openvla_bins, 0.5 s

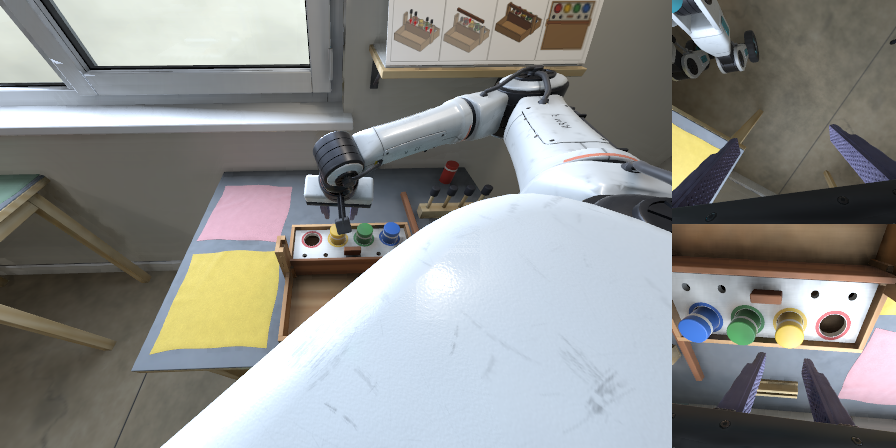R 9 -26 576, 2 26 96, -100 -5 4, 52. L -457 280 141, 0 64 77, -74 51 -43, 128. Base. Head -42 50. Camera 550, 0 -64 -77

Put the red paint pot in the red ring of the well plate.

143 115 138 129 133 133 134 128 128 128 128 128 128 255 128 128 128 128 128
